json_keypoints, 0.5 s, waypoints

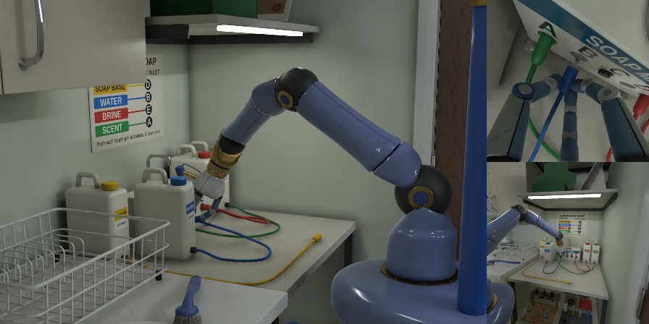R 698 -142 949, 49 2 -87, 4 -100 0, 11, tips 0 -17 150, 7 9 147, -7 9 147. Camera -163 1237 1389, 45 -88 -17, -89 -45 -1
{"arm": {"points": [640.0, -144.8, 1053.4, 697.7, -126.9, 948.6, 699.0, -157.4, 948.6], "thumb": [0.0, -16.8, 149.7], "index": [7.1, 9.5, 147.3], "middle": [-6.8, 9.0, 146.7]}}

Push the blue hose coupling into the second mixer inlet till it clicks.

{"arm": {"points": [655.5, -144.7, 1054.1, 713.4, -125.8, 949.4, 714.8, -158.3, 949.4], "thumb": [0.0, 14.2, 131.2], "index": [-3.3, -13.9, 135.0], "middle": [3.0, -14.1, 134.3]}}
